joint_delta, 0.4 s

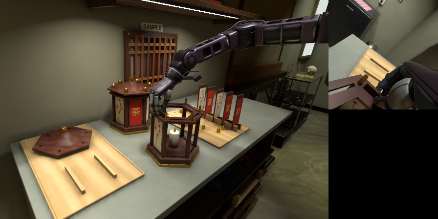R joints 83 15 -107 74 94 -30 -6, 560 79 191, 2 5 -100, 46 89 6, 2, tips 13 31 104, 20 46 106, 5 46 106, -9 36 47, -18 35 43. Torso joints 845. Base. Camera 264 618 446, 42 -82 -37, -88 -48 6

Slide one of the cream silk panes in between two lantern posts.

R499499501497501499497515t500492500i500507500m500507500r500498503l500499502 B500500500
